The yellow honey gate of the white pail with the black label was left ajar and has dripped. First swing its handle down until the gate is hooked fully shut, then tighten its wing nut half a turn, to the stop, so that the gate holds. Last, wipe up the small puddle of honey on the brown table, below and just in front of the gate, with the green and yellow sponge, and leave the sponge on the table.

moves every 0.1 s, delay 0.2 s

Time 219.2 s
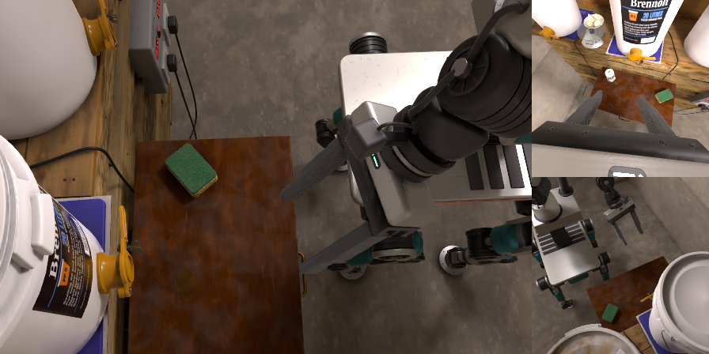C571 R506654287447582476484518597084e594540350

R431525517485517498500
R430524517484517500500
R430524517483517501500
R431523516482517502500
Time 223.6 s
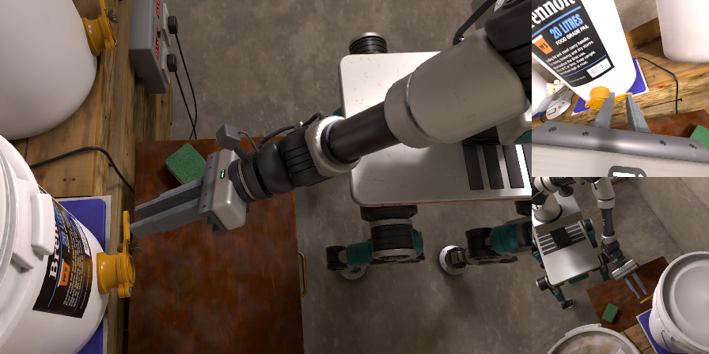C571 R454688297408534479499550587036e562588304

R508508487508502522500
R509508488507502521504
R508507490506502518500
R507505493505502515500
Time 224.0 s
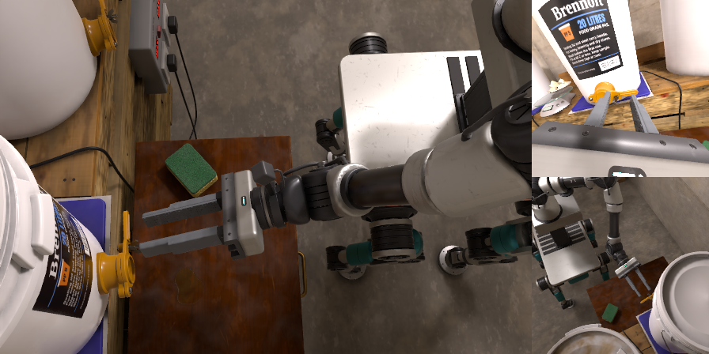C571 R457691293402512483490540591050e568606293

R504504496
hold
hold
hold
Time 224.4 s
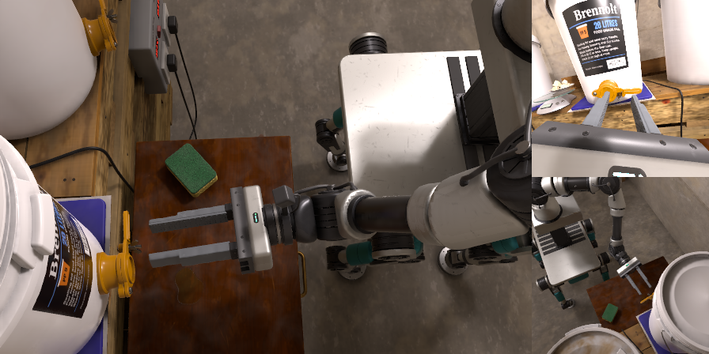C571 R459692291401500485486534593050e571616289

R500500500
hold
R499500500498500500493
R497500499494500499500
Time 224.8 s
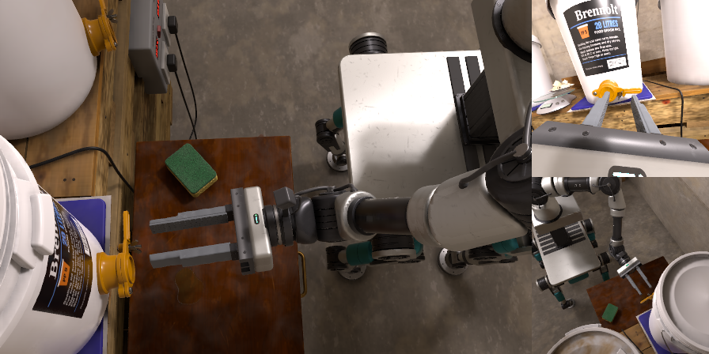C571 R459692291401500485486534593050e571616289

R495501499489500498487
R492501498484499497500
R491501498482499497493
R490501498484499498500
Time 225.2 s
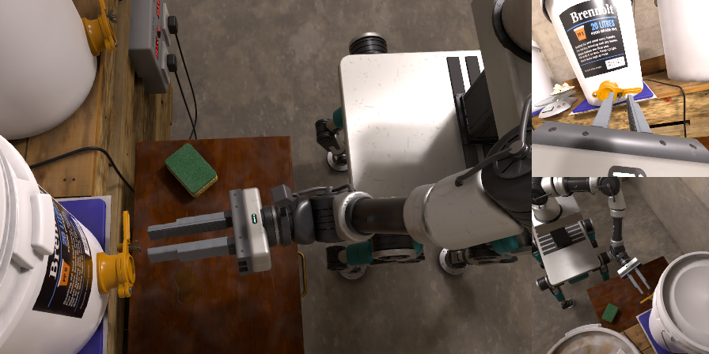C571 R457693291401500485487543589030e569616290

R490501498488500498497
R489501498
R490500499
hold
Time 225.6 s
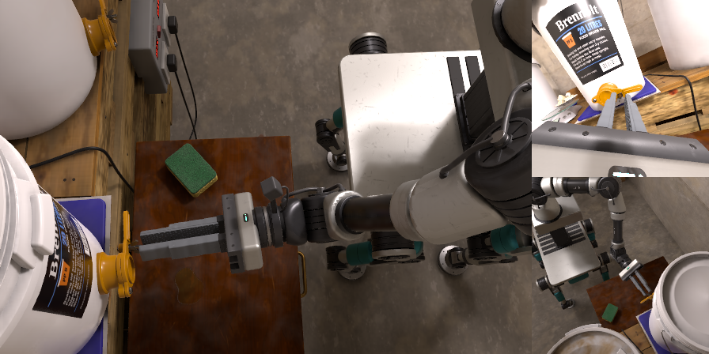C571 R454693290401500485488557581020e565616292

hold
hold
R500500500500500500480
hold
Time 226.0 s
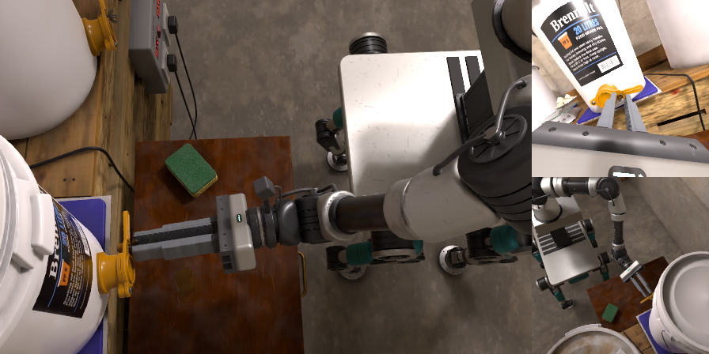C571 R452693290401500485488557581020e565616293

hold
hold
R500501500493500499500
R500501500480500497500
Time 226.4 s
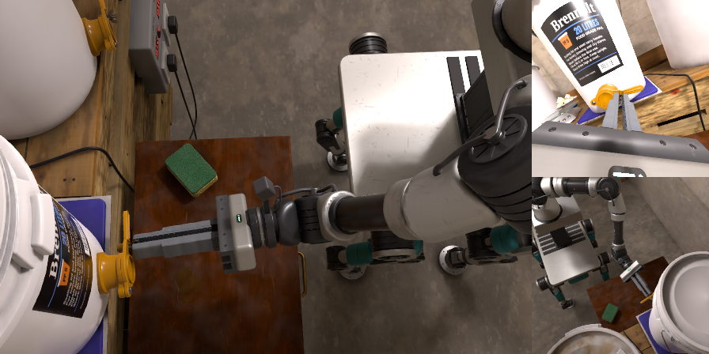C571 R452693290401500485488557581009e565616293

R500501500463500494500e481490513
R500501500447500491500
R500501500436500489500
R500501500430500488500
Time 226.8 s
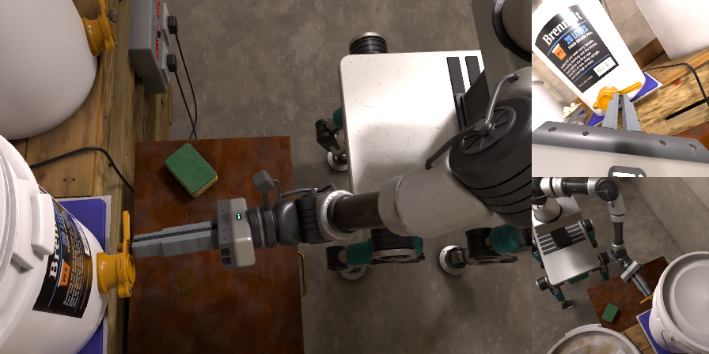C571 R452693290401500485491581558009e560614296

R500501500428500487500
R500501500428500487500
R500501500428500487500
R500501500427500487500e468494534
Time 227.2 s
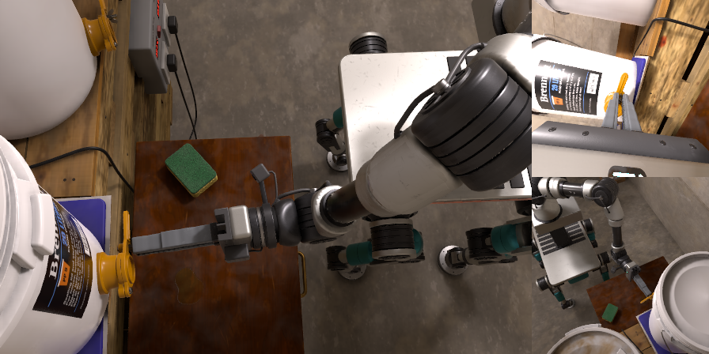C571 R452693290401500485502599484009e550610304

R500501500427500487500
R500501499427500488500
R500500498428500488500
R500499499428500488500
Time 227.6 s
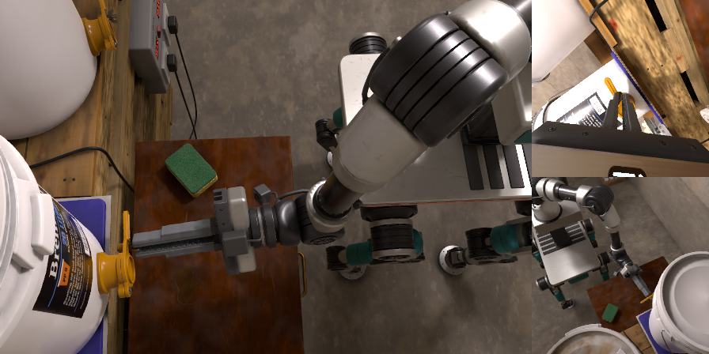C571 R452693290401500485512555417009e540608315

R500499499427499488500
R500499499427499489500
R500500500433500490500
R500500500442500491500e480512534
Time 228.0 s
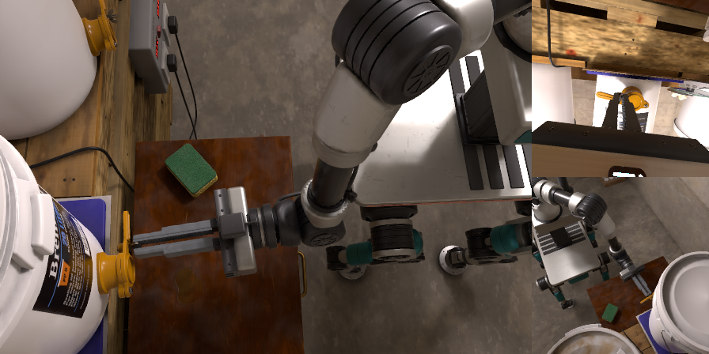C571 R452693290401500485514466407009e532609327

R499499500458500493500
R499499500475500496500
hold
R500500500
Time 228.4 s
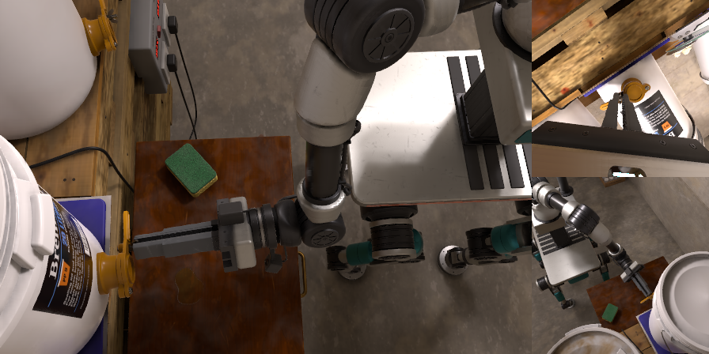C571 R452693290401500485511429431009e527613336

hold
hold
R500500500500500500519
hold
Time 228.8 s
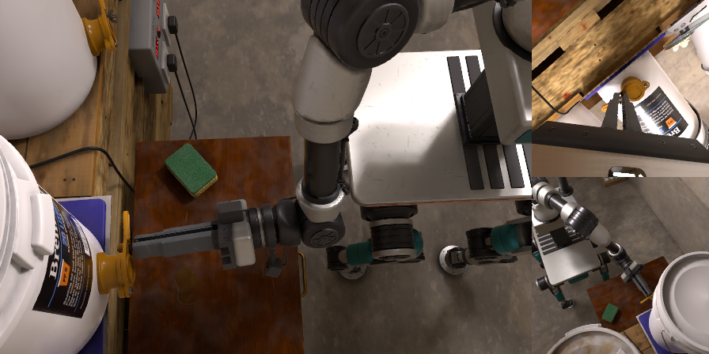C571 R452693290401500485510427433009e527613336

hold
hold
R502500501501500500509
R513501503
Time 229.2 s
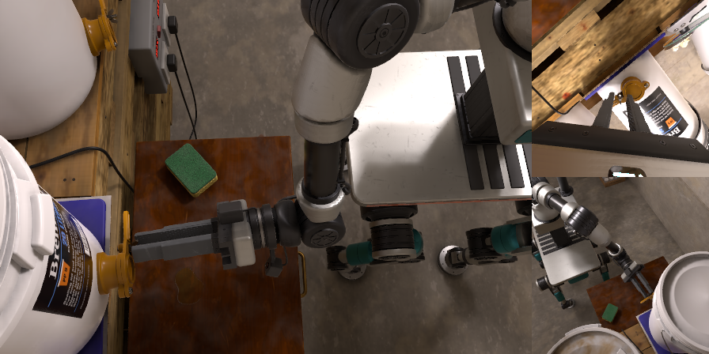C571 R452693290401500485510427433028e527613336

R524502507501501498510
R528509515504503493500
R522516523507506488507
R514523529509508484500
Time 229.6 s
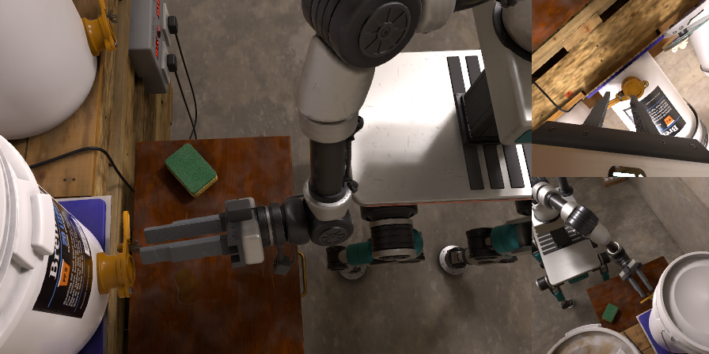C571 R458694292401502486508427432047e527611336

R508526532510510482507
R505528533511510480500
R504527533512511480506
R504527533512510480500
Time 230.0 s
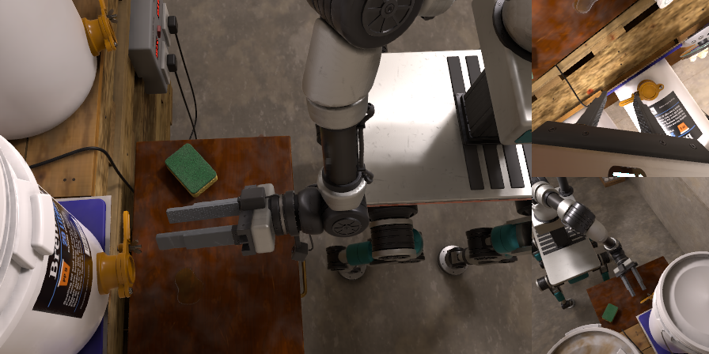C571 R462701302402522497488435425061e527606340

R505527533511510480507
R505527534511510480500
R506526533511511480507e498493513
R506525533511511480500
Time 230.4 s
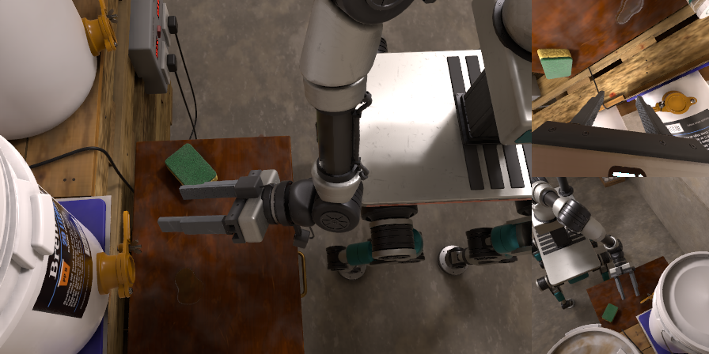C571 R463710312410542511467451420074e527602344

R506525533511511480507
R506525533511510480500
R506525534511510480507
R507524534511510480500
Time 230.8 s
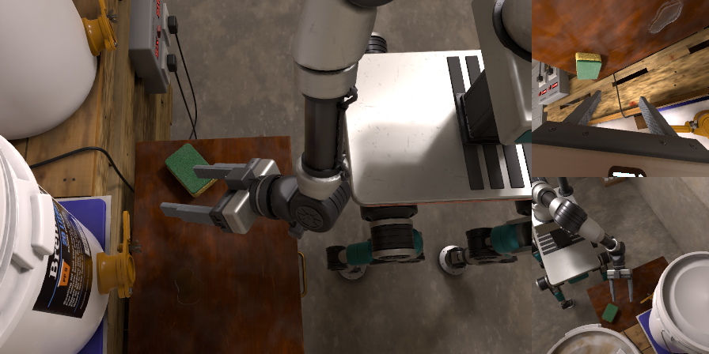C571 R465718323424558528448470420088e526601347

R507523532511510481504
R506519527509509484500
R505515521507507487500
R503509513504504492500
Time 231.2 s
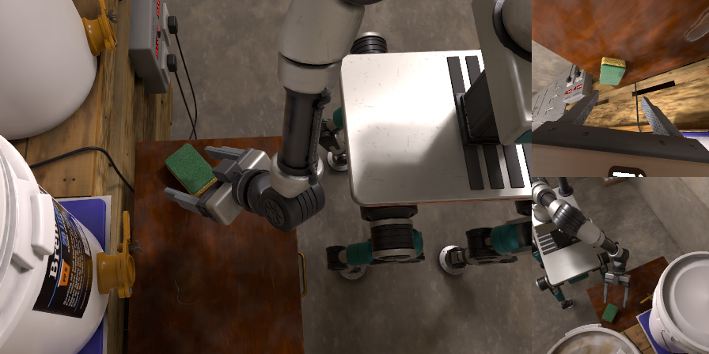C571 R467726334441569543435492424099e525604349

hold
R501502502
hold
hold
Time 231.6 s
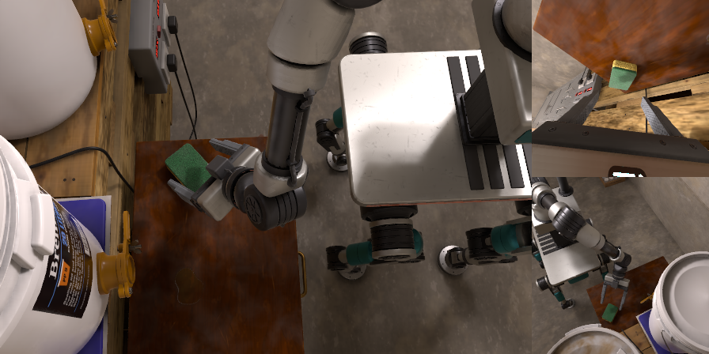C571 R468728337448571547432500426099e524605349

hold
R497510504
R494520507
R490531511
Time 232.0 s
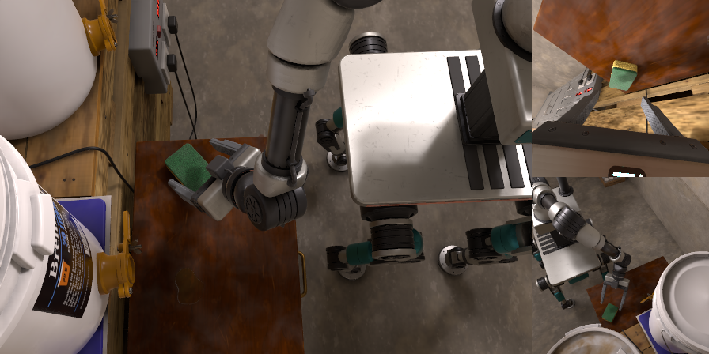C571 R468730337448571547432500426099e524606349

R489534511500500500493
R490533510
R492530508500500500486e496526503
R493525506
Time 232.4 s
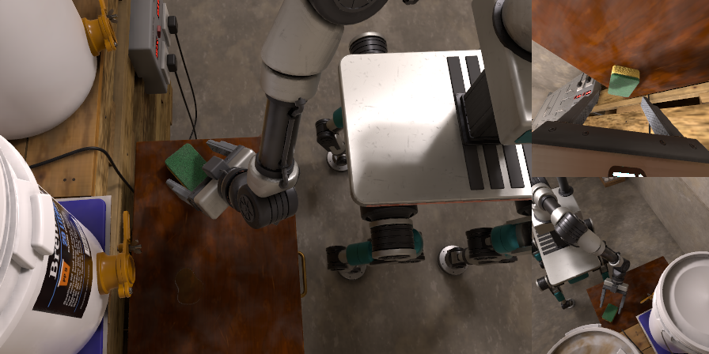C571 R465740341448571548432500427086e522614349

R495521505
R496513503
hold
R499502500
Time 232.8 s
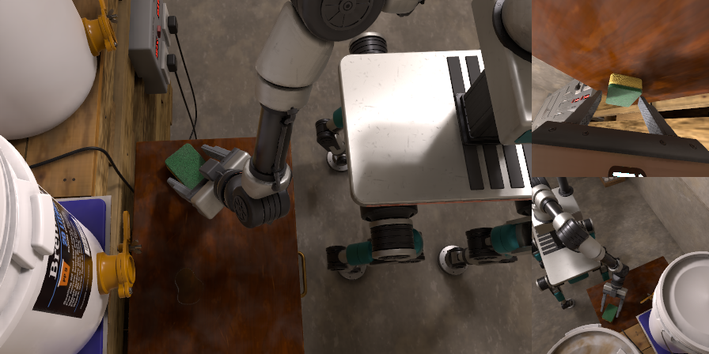C571 R463746343448571548432500427085e521621350

R500501500500500500462
hold
hold
hold
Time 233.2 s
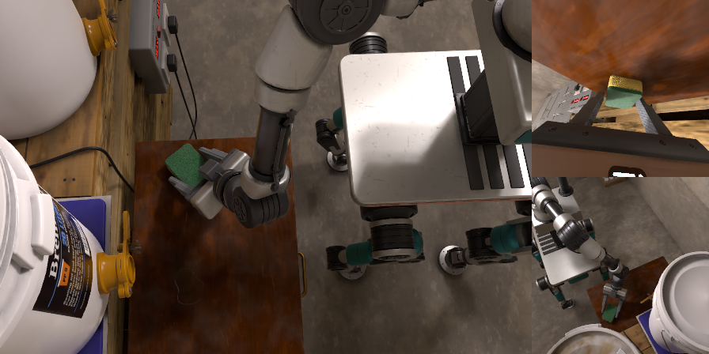C571 R463747343448571548432500427055e521622350

R501499499
R501492490
R501485479500499500500
R500480464500495500500
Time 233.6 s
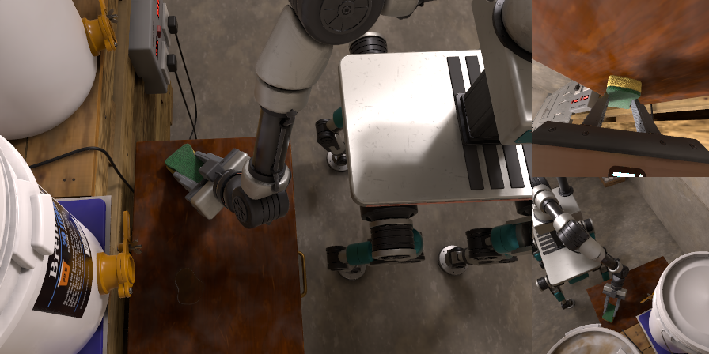C571 R463746342448571548432500427049e522621349

R500480454500490500500
R500487447500484500500
R500494444500480500500
R500499443500477500500e506499483
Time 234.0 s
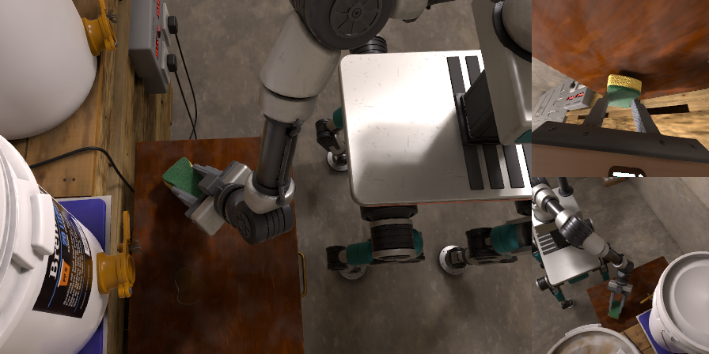C571 R463740327443571541441500419049e523617344

R499502443500476500500
R500502442500475500500
R500503442500475500500
R501503442500475500500
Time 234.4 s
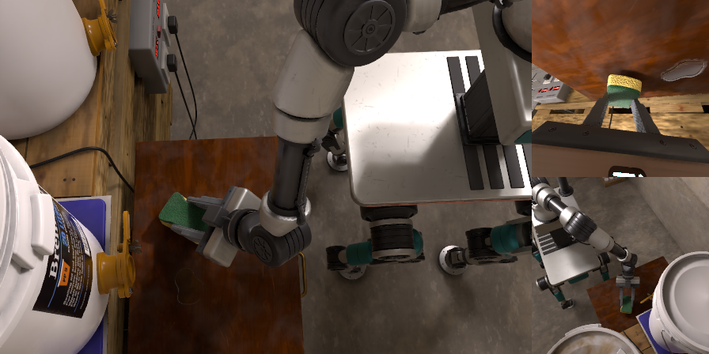C571 R463740311435571527461500408049e525617338

R501503443500475500500
R501502443500475500500
R502502445500476500500e504504491
R502502452499479500500
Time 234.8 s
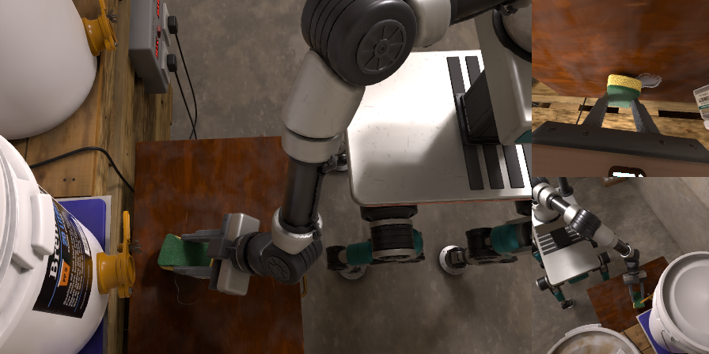C571 R463741292430571509488500401049e527618333

R502502463499484500500
R501501477499490500500
hold
R500500496500498500500
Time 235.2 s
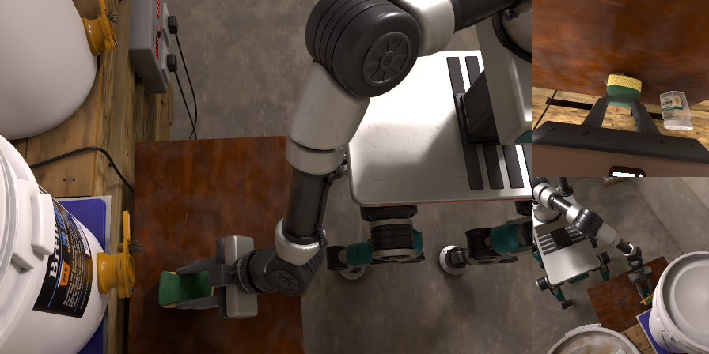C571 R463742278430571494508500400049e528619331

hold
hold
hold
R500506501
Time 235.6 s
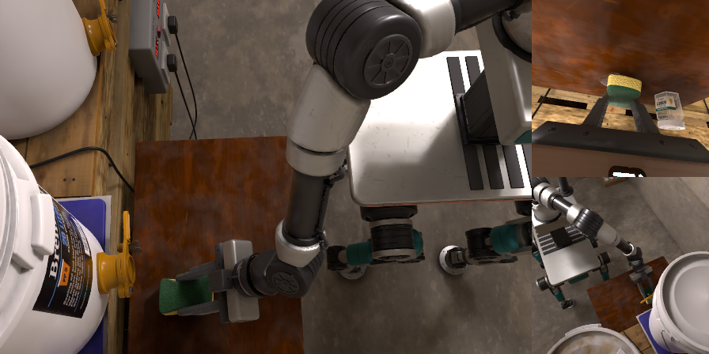C571 R463742277430571493510500400049e528619331

R500512501
R500517501
R500517500
R500512502
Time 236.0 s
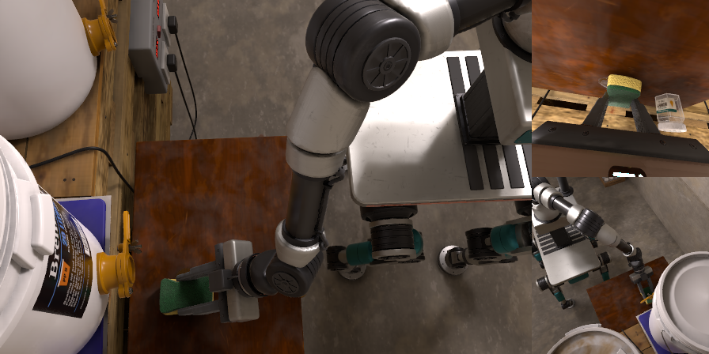C571 R463745278430571493510500400049e528622330

R500507505
R500504507
R500503509
R500502509
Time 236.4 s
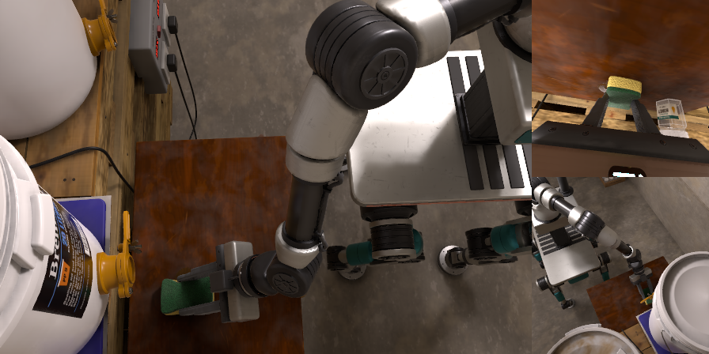C571 R463747278430571493510500401049e528624330

R500502510
R499502510
R499502510
R499502511
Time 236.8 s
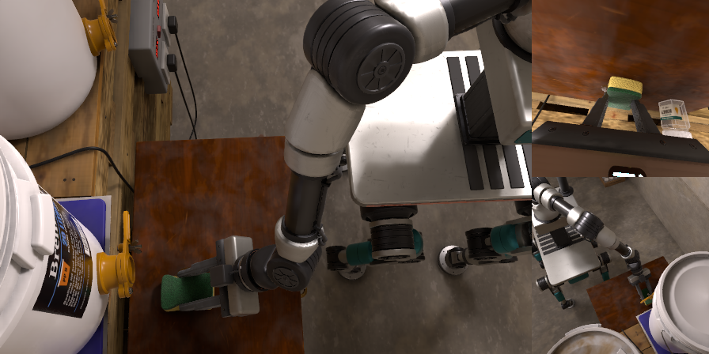C571 R463747281430571492510500401049e528623332

R499502512
R500502513
R500502514
R500502515
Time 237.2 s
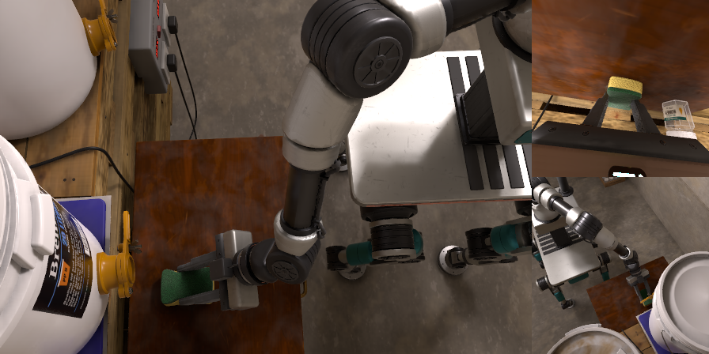C571 R463747283430571492510500401049e527622333

R499502516
R499502516
R499502516
R499502515e495500512
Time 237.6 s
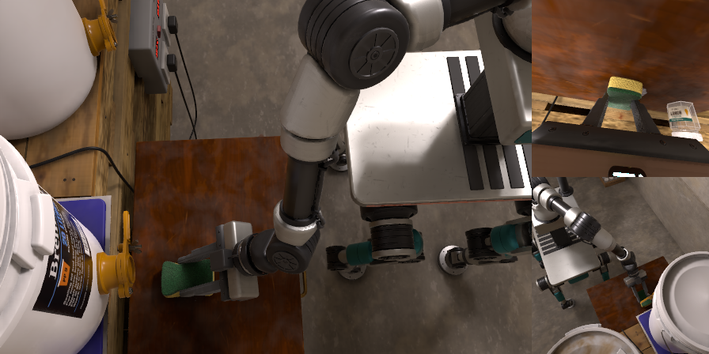C571 R463747288430571492510500401049e526621336

R499502515e496499510
R499502515e496498511
R499501515
R499495514
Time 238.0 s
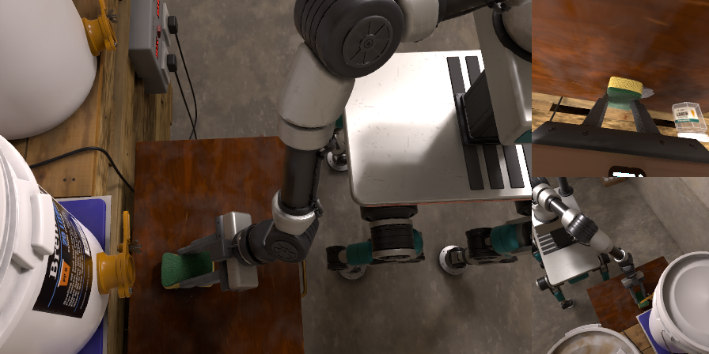C571 R462747292430571492510499401049e525621339

R499490514
R499490518
R499494520
R499503519
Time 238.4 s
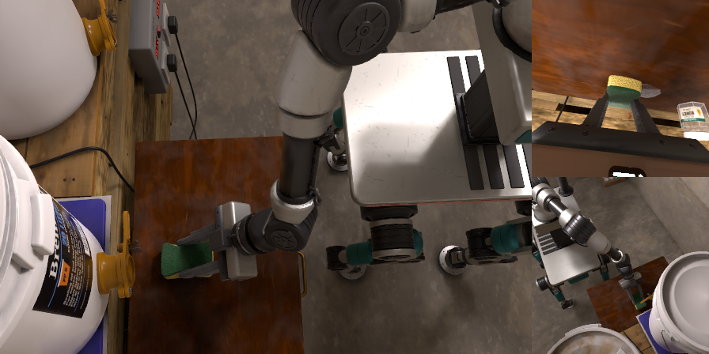C571 R462745296430571493510500401049e524618342

R499511514
R499511504
R499507495
R500504488
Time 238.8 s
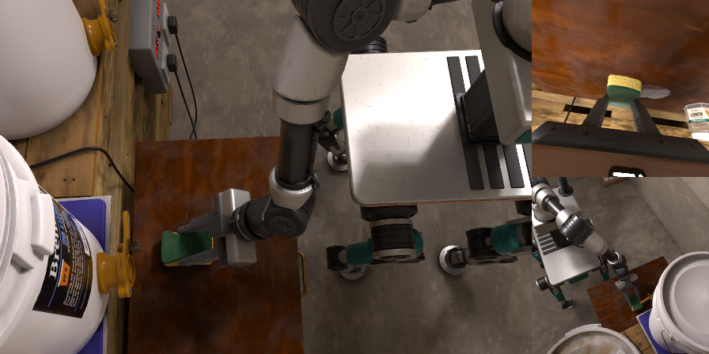C571 R462747301430571493510500401049e523618345

R500503483
R501502476
R501502472e505507485
R502502469e506508483
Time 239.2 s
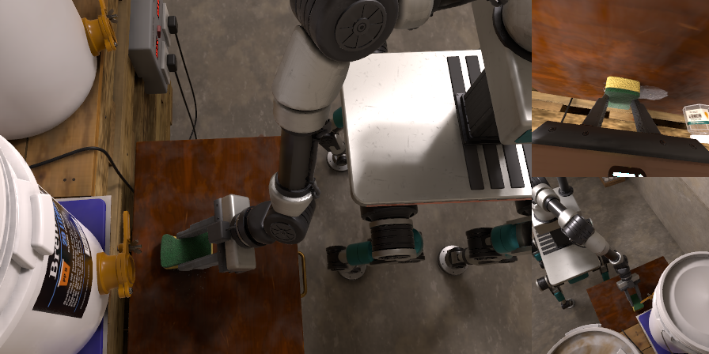C571 R461747297430571494509500400049e524620341

R502502469e506509483
R503502468e507510481
R503502467
R503502468
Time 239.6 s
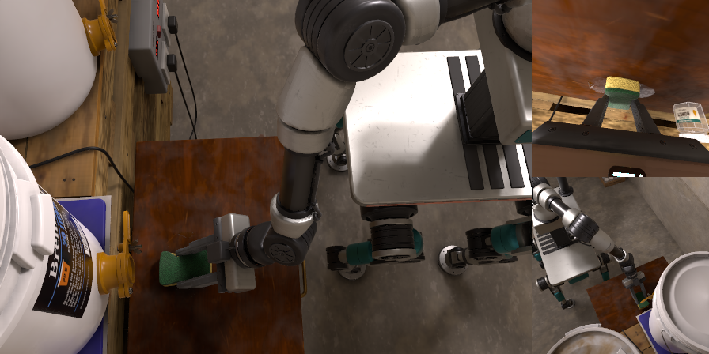C571 R462747288430571494509500400049e526622336

R503502472
R505502487
R506502504
R505501518
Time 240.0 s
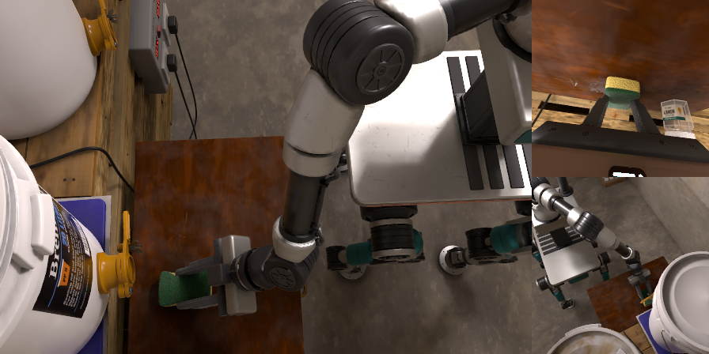C571 R462747280429571494509501400049e528624331

R503502527
R501502532
R499502534
R499502534e491495523
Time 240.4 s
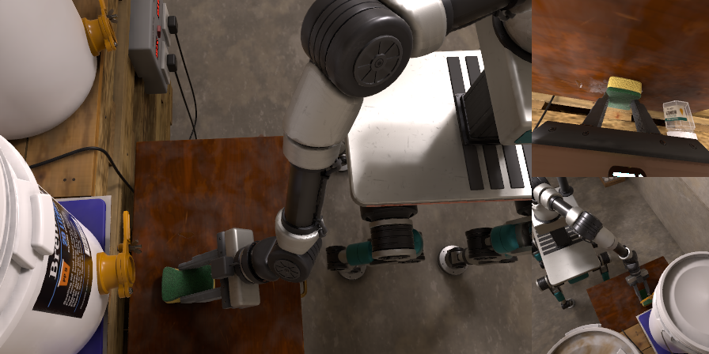C571 R463747286430571493510500401049e526622335

R498502535
R498502535
R498502534
R499502533
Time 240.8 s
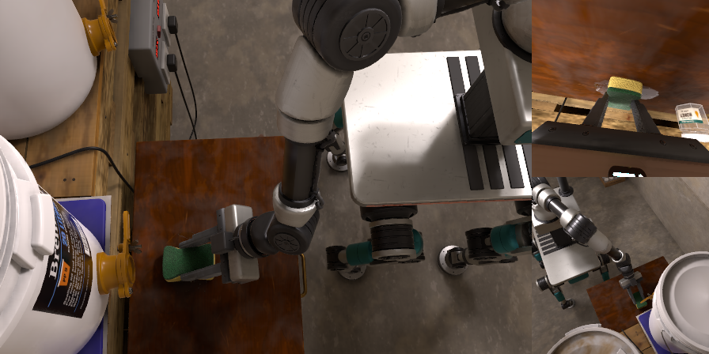C571 R463747296430571492510500401049e524620342

R499502530
R499502522
hold
hold
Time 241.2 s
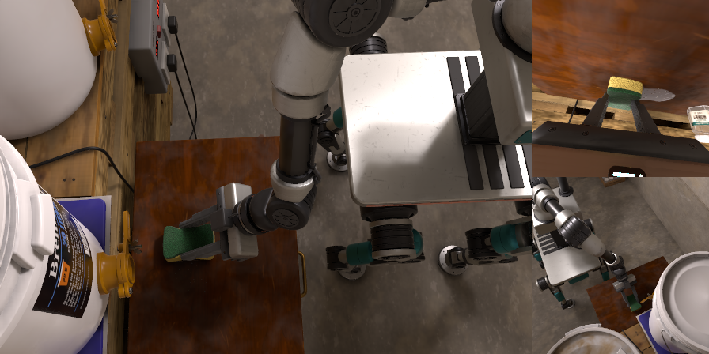C571 R462747305430571492510499401049e522618348

hold
R500502503
hold
hold
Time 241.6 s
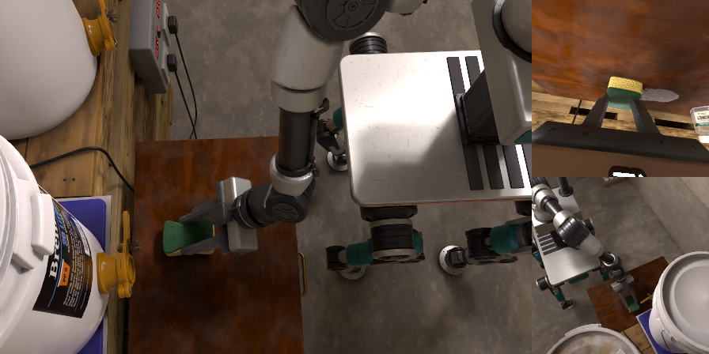C571 R462747306430571492510499401049e522618348

hold
hold
hold
hold
